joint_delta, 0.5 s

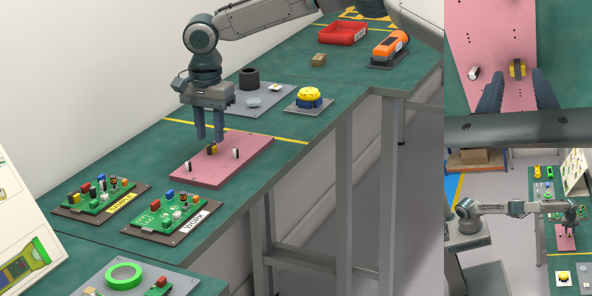R joints -136 -70 -124 64 -56 71 113, 684 -218 55, 1 -1 -100, 96 -26 1, 34. Torso joints 511. Camera 228 1155 700, 27 -86 -42, -96 -27 -7

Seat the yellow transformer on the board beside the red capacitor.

R498487493501492486504500
